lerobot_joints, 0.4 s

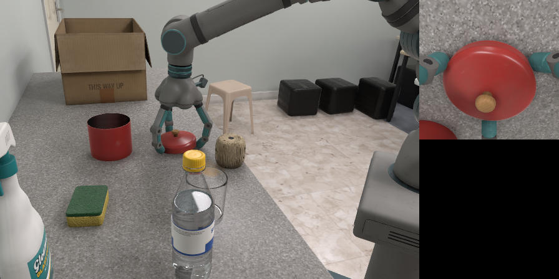R joints -23 27 12 77 0 62 -119, 631 189 21, 4 2 -100, -80 61 -2, 105, tips 0 -62 179, 53 31 179, -55 32 179. Camera 152 920 448, 41 -80 -44, -88 -47 4
{"j1.pos": -23.3, "j2.pos": 26.9, "j3.pos": 12.1, "j4.pos": 76.9, "j5.pos": -0.1, "j6.pos": 61.6, "j7.pos": -119.3, "grip.pos": 57, "thumb_x.pos": 0.0, "thumb_y.pos": -62.2, "thumb_z.pos": 178.8, "index_x.pos": 53.1, "index_y.pos": 30.8, "index_z.pos": 178.6, "middle_x.pos": -54.9, "middle_y.pos": 31.6, "middle_z.pos": 178.9}

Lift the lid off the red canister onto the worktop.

{"j1.pos": -23.3, "j2.pos": 27.1, "j3.pos": 10.2, "j4.pos": 78.1, "j5.pos": -0.1, "j6.pos": 61.6, "j7.pos": -119.3, "grip.pos": 62, "thumb_x.pos": 0.0, "thumb_y.pos": -67.7, "thumb_z.pos": 178.9, "index_x.pos": 58.3, "index_y.pos": 33.7, "index_z.pos": 178.8, "middle_x.pos": -59.7, "middle_y.pos": 34.6, "middle_z.pos": 179.0}
